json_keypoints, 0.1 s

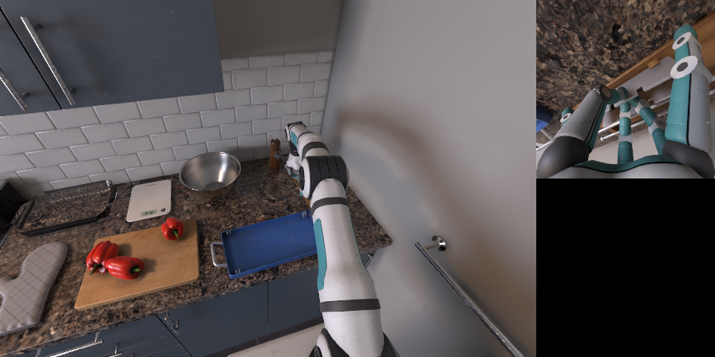R 768 -205 962, 0 -17 -98, 1 -98 17, 2, tips 0 -8 146, 96 -31 142, 6 7 147, -6 7 147, -97 -31 142. Base. Head -16 41. Camera 25 163 1678, 72 -21 -66, -28 -96 0
{"arm": {"points": [768.2, -184.4, 1080.6, 767.8, -194.3, 960.5, 768.1, -215.9, 964.3], "thumb": [0.0, -7.8, 145.8], "index": [95.7, -31.4, 142.3], "middle": [6.1, 7.4, 147.3], "ring": [-6.2, 7.4, 147.1], "little": [-96.8, -31.5, 142.1]}, "base": [0.0, 0.0, 0.000], "head": [-0.279, 0.722]}

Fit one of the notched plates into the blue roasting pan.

{"arm": {"points": [768.6, -184.0, 1087.4, 768.3, -194.9, 967.5, 768.6, -214.6, 970.9], "thumb": [0.0, 1.2, 140.7], "index": [95.1, -31.4, 142.6], "middle": [-0.7, -1.6, 140.4], "ring": [0.6, -1.6, 140.2], "little": [-99.6, -32.7, 140.6]}, "base": [-0.1, 0.1, 0.000]}
